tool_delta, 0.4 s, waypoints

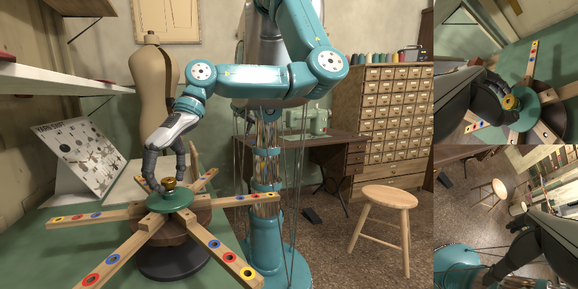R 215 250 1152, -3 96 -28, 100 4 3, 96, tips 15 -12 123, 21 106 124, 4 106 125. L -106 163 386, 0 100 1, 59 -1 81, 39, tips 14 -20 124, 24 -73 125, 6 -75 125. Base. Camera 329, -1 24 97, 100 5 0

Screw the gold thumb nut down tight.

R500500501t500500500 L500500500501500406500t500500500i500500500m500499500 B500499500
